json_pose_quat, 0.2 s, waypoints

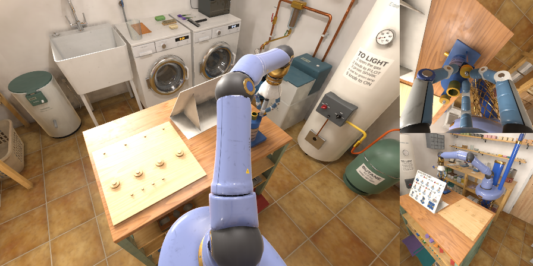R 443 -445 172, 1 0 -100, -100 -9 -1, 28, tips 0 -26 147, 11 10 140, -23 12 147. Base. Head -29 49. Camera 8 116 754, 58 -32 -75, -48 -88 0
{"arm": {"position": [0.443, -0.445, 0.172], "rotation": [0.004, -0.740, 0.673, -0.003], "gripper": 0.028, "thumb": [0.000, -0.026, 0.147], "index": [0.011, 0.010, 0.140], "middle": [-0.023, 0.012, 0.147]}, "base": [0.000, 0.000, 0.000], "head": [-0.499, 0.849]}

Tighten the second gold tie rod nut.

{"arm": {"position": [0.443, -0.446, 0.166], "rotation": [0.005, -0.740, 0.673, -0.001], "gripper": 0.047, "thumb": [0.000, -0.025, 0.147], "index": [0.042, 0.019, 0.150], "middle": [-0.022, 0.013, 0.147]}, "base": [0.000, 0.000, 0.001]}
